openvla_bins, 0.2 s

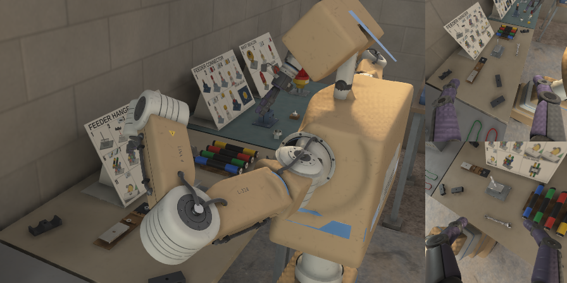R 161 -103 1635, -57 81 13, -1 -17 99, 100, tips 0 -59 146, 0 57 147. L -114 22 1097, 4 24 97, 100 4 -5, 126, tips 0 75 146, 0 -74 147. Base. Camera 894, 4 -90 -43

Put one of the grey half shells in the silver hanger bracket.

135 129 142 125 149 125 212 128 128 128 128 128 128 128 128 128 128 128 128 255 128 128 128 128 128 128 128 128 128
